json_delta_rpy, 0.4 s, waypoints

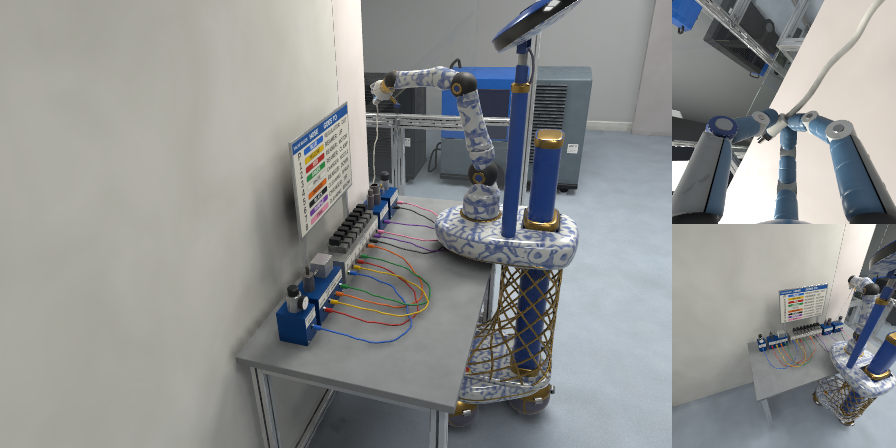R 579 -331 1331, 52 -73 -44, 81 59 -1, 8, tips 0 -15 146, 8 9 144, -4 8 142. Base. Camera -177 1983 1928, 36 -82 -45, -93 -36 -7

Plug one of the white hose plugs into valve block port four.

{"arm": {"position": {"x": 1.2, "y": -0.4, "z": 11.1}, "rotation": {"roll": -0.2, "pitch": -0.4, "yaw": 0.0}, "thumb": {"thumb_x": 0.0, "thumb_y": 23.2, "thumb_z": -13.2}, "index": {"index_x": -22.1, "index_y": -17.0, "index_z": -18.1}, "middle": {"middle_x": 15.1, "middle_y": -13.9, "middle_z": -13.1}}}
